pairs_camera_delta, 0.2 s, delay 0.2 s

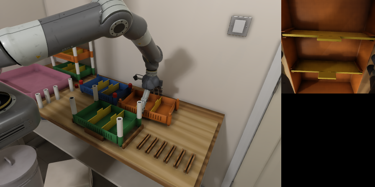R 51 51 1023, -3 87 50, 43 -44 79, 152, tips 0 -111 164, 30 109 166, 0 109 166, -30 108 166. Camera 1422, 3 -87 -50

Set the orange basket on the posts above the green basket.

position x=-1 y=+0 z=+0 thumb thumb_x=+0 thumb_y=+16 thumb_z=+11 index index_x=+0 index_y=-18 index_z=+12 middle middle_x=+0 middle_y=-17 middle_z=+12 ring ring_x=+0 ring_y=-15 ring_z=+11
